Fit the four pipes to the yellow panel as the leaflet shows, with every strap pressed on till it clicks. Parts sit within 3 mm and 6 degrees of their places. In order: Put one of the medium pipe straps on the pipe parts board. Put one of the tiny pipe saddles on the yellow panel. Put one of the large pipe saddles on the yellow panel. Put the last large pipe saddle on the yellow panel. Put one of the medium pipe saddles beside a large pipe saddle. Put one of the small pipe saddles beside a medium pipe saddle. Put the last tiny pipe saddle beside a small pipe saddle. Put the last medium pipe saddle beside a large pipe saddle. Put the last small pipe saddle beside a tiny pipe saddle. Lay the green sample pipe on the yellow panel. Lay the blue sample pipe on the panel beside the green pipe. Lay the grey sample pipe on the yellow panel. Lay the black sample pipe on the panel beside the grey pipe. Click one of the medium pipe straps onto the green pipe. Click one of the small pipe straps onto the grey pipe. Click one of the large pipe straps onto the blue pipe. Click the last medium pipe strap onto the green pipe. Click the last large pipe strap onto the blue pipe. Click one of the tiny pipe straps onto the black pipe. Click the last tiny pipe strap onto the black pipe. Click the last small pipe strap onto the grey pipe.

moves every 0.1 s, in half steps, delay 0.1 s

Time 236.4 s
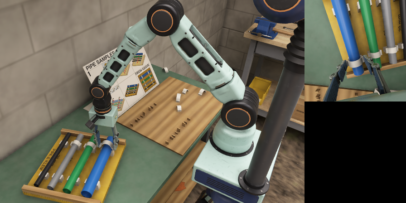C538 R456716456500600499402500521060e509576447

R500516500
R500514500
R500516500
R500516500
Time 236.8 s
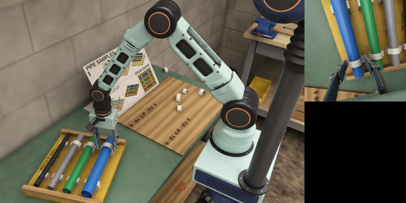C538 R456719456500600499402500521060e507578447

R500510502
hold
hold
R500504500
R500500500500500500514
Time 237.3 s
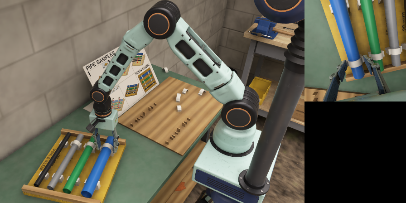C538 R456720456500600499402500521060e507579447

R500500500500500500508
hold
hold
R500496500
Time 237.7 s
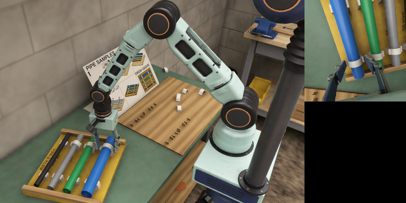C538 R456720456500600499402500521068e507579447

R500478500
R505458505500498500500
R523456530500492500500
R543470558500488500500
